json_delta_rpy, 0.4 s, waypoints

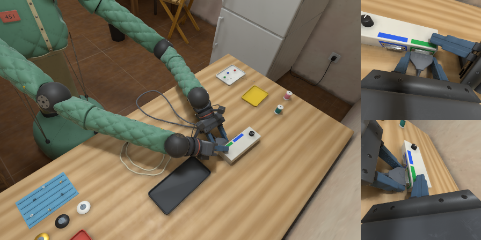R 1047 402 53, 41 85 -33, 69 -6 72, 0. L 1005 425 19, 80 1 -60, 2 -100 0, 52. Camera 1287 -70 826, -46 42 -78, 60 80 7

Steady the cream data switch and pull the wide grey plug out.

{"right": {"position": {"x": 0.4, "y": -0.1, "z": -23.8}, "rotation": {"roll": -2.3, "pitch": 1.5, "yaw": -0.3}}, "left": {"position": {"x": -7.1, "y": -0.8, "z": -0.1}, "rotation": {"roll": 0.2, "pitch": 0.4, "yaw": 3.4}, "grip": 0.38}}
